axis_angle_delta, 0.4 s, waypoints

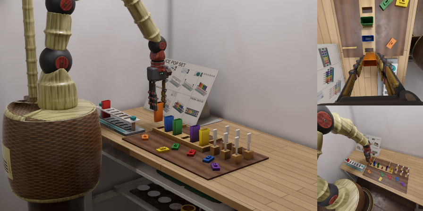R 513 74 140, 1 0 -100, -97 -23 -1, 42. Base. Camera -407 -1923 767, 40 87 -28, 91 -42 0

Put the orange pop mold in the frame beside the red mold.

position: -8.1 12.7 2.9; rotation: 0.20 0.29 -0.94 0.8; gripper: 3.6
base: 0.0 0.0 0.0
